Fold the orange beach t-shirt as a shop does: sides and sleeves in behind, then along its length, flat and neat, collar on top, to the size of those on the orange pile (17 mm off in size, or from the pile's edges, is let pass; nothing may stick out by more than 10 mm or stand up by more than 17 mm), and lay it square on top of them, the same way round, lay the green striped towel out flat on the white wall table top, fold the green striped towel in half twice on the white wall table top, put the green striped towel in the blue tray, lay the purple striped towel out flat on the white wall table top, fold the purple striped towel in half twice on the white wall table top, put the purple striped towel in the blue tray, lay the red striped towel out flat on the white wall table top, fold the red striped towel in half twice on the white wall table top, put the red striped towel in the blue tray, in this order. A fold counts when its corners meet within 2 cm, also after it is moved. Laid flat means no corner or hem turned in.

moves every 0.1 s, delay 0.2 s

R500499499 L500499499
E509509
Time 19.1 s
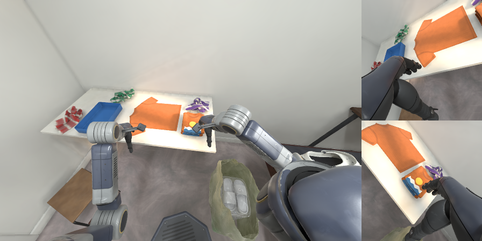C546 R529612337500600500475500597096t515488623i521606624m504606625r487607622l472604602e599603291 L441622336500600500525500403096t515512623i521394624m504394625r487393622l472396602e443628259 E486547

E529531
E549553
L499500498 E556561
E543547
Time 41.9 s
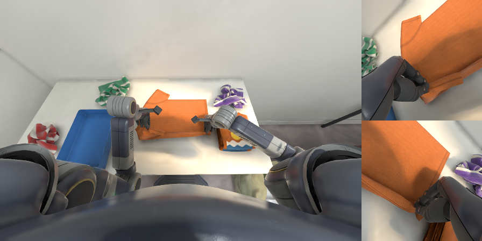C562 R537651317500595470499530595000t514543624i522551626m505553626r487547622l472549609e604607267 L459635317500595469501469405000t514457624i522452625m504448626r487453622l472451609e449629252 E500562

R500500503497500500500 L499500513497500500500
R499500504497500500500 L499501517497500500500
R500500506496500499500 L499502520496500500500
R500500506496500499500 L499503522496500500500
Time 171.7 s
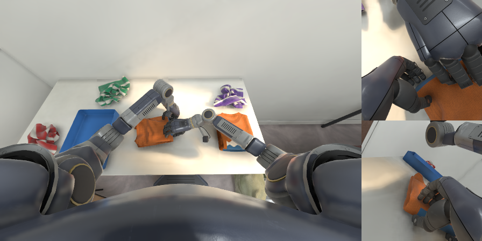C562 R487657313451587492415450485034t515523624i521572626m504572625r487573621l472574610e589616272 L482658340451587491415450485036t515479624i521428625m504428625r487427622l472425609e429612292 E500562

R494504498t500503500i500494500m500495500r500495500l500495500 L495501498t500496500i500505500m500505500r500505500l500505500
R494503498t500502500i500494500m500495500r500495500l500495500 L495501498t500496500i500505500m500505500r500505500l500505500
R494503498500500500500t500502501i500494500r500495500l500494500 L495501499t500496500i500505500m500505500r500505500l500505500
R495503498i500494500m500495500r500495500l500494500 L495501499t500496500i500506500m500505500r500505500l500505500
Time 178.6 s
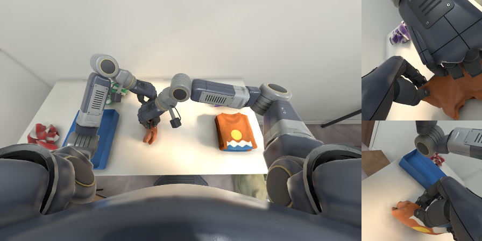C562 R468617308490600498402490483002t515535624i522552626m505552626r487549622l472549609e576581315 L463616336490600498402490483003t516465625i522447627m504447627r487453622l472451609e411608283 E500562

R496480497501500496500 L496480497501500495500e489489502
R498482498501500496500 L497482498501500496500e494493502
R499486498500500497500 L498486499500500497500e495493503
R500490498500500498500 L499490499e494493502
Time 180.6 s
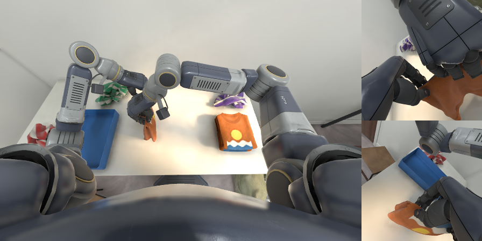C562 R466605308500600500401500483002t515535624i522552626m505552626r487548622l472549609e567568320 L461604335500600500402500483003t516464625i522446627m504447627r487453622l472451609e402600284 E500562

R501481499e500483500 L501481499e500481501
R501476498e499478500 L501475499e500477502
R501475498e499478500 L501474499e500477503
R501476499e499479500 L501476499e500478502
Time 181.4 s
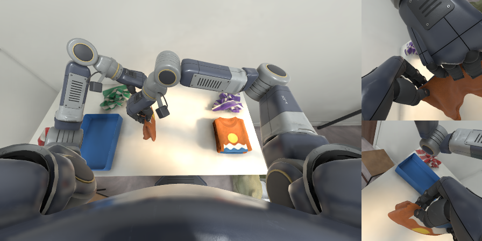C562 R466603308500600500401500483002t515535624i522552626m505552626r487548622l472549609e566569321 L461603335500600500402500483003t516464625i522446627m504447627r487453622l472451609e402600285 E500562

hold
hold
hold
hold
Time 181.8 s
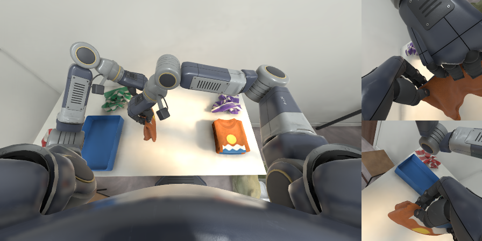C562 R466605308500600500402500483002t515535624i522552626m505552626r487548622l472549609e567569320 L461605335500600500402500483003t516464625i522446627m504447627r487453622l472451609e402601284 E500562

R501499498
hold
hold
hold
hold
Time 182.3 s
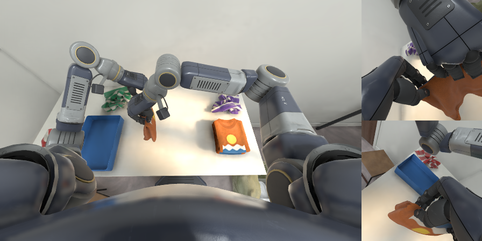C562 R466605308500600500401500483002t515535624i522552626m505552626r487548622l472549609e567569320 L461605335500600500402500483003t516464625i522446627m504447627r487453622l472451609e402600284 E500562

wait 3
R506499498500498499500 L503499498500498500500
R511498498500496499500 L506498498501496499500
R517497499500493498500 L510498497501493498500
R522497499501491498500 L513498496501491498500
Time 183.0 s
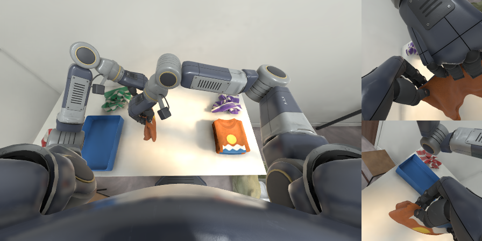C562 R467605308501600500402501481002t516535624i522552626m505552626r487548622l472549609e567569320 L462605335501600500402501481003t516464625i522446627m504447627r487453622l472451609e402601284 E500562

R526497498501490498500 L516497496501490498500
R528498498501489497500 L517497495501489497500
R528498498501488496500e515496497 L518498495501488497500
R528498498501488496500 L517498495501488497500
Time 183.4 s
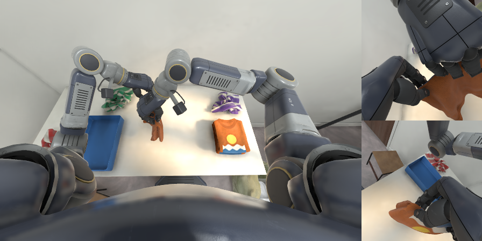C562 R477604308504600502406504468002t516535624i522552626m505552626r487548622l472549609e573569319 L468604334504600502406504467003t515464625i522446627m504447627r487453622l472451609e404603282 E500562

R528499499501488496500 L517498495502488497500
R528499499501488497500 L518499494502488497500
R529499499502488497500 L519500493502489497500
R529499500502488496500e516498494 L519500493502489497500
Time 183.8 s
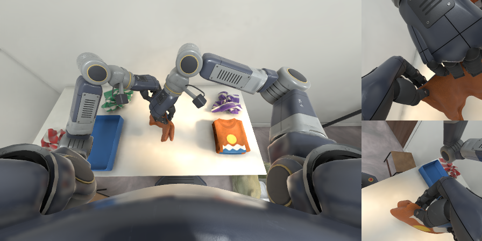C562 R489603308508600505413509451002t516536624i522552626m505552626r487548622l472549609e579568317 L475603332508600505413509451003t515464625i522447627m504447627r487453622l472451609e407607281 E500562

R529500500502489496500e515495494 L519500494503488497500
R528500501502489497500e514495494 L520500494503488497500
R528500501502488497500 L520499493502488497500
R528499501503488497500 L519499493502488498500
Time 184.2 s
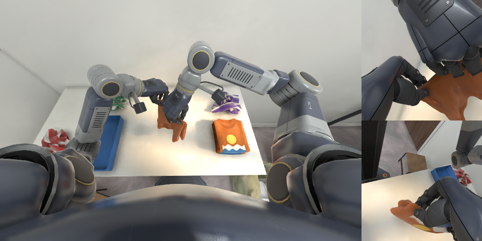C562 R501603309511599509424515437002t516536624i522552626m505552626r487548622l472549609e586568314 L484604330511599510424515437003t514464625i522447627m504446627r487453622l472451609e411611280 E500562

R527499501503488497500 L519500494503488498500
R526500502502488497500 L519500494503488498500e512502507
R526500503502488497500 L518499494503488498500e513500510
R526500504503488497500 L518499495503488498500e516501511
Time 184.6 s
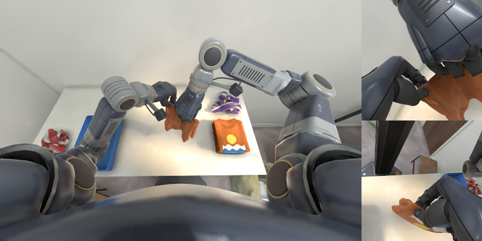C562 R513603310513598516438520424002t516536624i522552626m505552626r487548622l472549609e592567311 L492603328512598515437520425002t514464625i522447627m504446627r487452622l472451609e417613282 E500562

R525499504503488498500 L519500495503488498500e518501512
R525499505503489498500e515489491 L519500495503488498500e520499514
R525500505503489498500e518480490 L518500495503488499500
R524500506503488498500e517478490 L518500495503488499500
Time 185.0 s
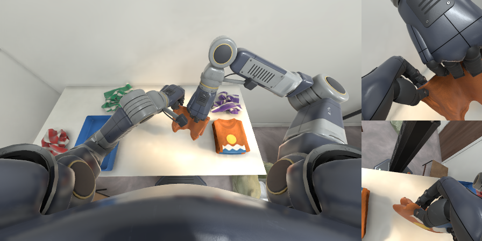C562 R524603312512597522453525415001t517536624i522552626m505552626r487548622l472549609e597567308 L500604326512597521453525415002t514464625i522447627m504446627r487452622l472451609e423614286 E500562

R523499506503488498500e515480490 L519499496504488499500
R523499506503488499500e513486489 L519499497504488499500
R522499507503488499500e512486490 L518500497503488499500
R522500508503488499500e512482488 L518500497503488499500
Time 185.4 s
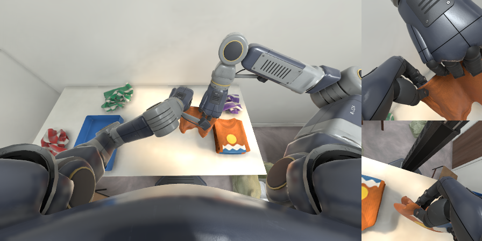C562 R535602316510595528470530410001t517536624i522552626m505552626r487548622l472549609e604557303 L509603325509595528469530410002t513464625i522447627m504446627r487452622l472451609e434612294 E500562

R521500508503488499500e511480488 L519500497503488499500
R521499509503489499500e510482488 L519499497503488499500
R519499509503489499500e508488489 L518498498503489500500e535505492
R516499508503490499500e507495491 L515499498503490500500e535518475
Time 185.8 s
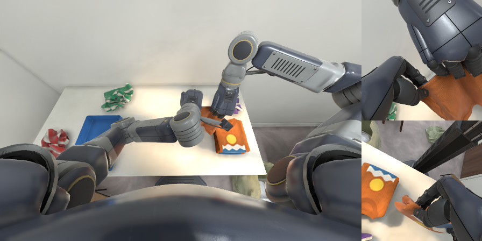C562 R544603320505594534487534407001t517536624i522552626m505552626r487548622l472549609e609551298 L517604324505594534487534407002t513464625i522447626m505446627r487452622l472451609e447609299 E500562

R512499506502493500500e505500493 L511501497502493500500e527517474
R508499504501495500500 L507500498502495500500e517510483
R503499502501497500500 L502500499501497500500e508504492
Le502502497
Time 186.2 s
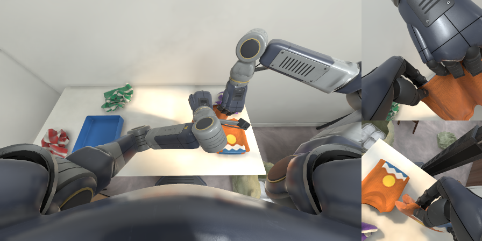C562 R551603324500593537499537407001t517536624i521552626m505552626r487548622l472549609e612548294 L523603324500593537499537407002t513464625i522447626m505446627r487452622l472451609e461613292 E500562

hold
hold
hold
hold
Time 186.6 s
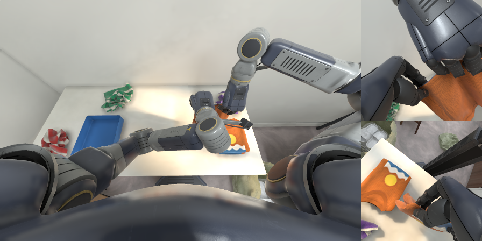C562 R551603324500593537501537407001t517536624i521552626m505552626r487549622l472549609e613548293 L524603324499593537501537407002t513464625i522447626m505446627r487452622l472451609e464614290 E500562

B499499500
B496492500
B490479501
B484466501
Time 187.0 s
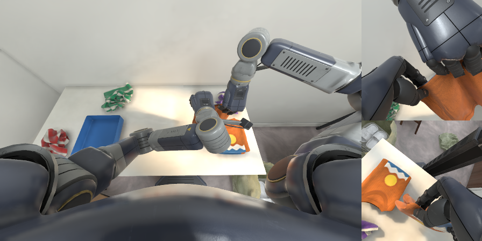C562 R551603324500593537501537407001t517536624i521552626m505552626r487549622l472549609e613548293 L524603324500593537501537407002t513464625i522447626m505446627r487452622l472451609e464614290 E500562

B479456501
R508500496 B476450500
B475449501
B476453501
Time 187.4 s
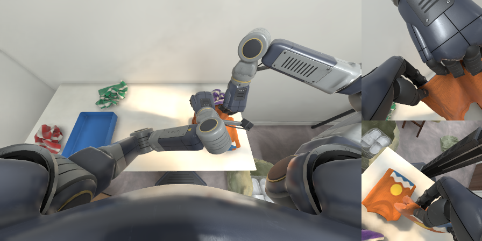C562 R552603324500593537501537407001t517536624i521552626m505552626r487549622l472549609e611548294 L524603323500593537501537407002t513464625i522447626m505446627r487452622l472451609e463614291 E500562

R495499501500500499500 B480460501
B486471501
B492484501
R497500501
